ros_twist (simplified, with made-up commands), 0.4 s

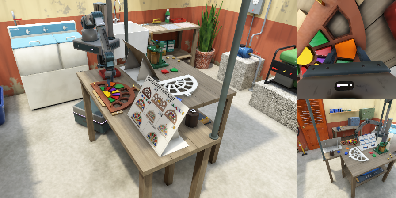R 429 524 32, 0 0 -100, -93 -36 0, 66. Base. Camera 1652 1543 870, -74 -41 -53, -49 87 3

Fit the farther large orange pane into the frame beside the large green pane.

twist: {linear: {x: -0.001, y: 0.002, z: -0.006}, angular: {x: 0.00, y: 0.00, z: 0.00}}
gripper: {position: 0.081}
cmd_vel: {linear: {x: 0.000, y: 0.000}, angular: {z: 0.000}}
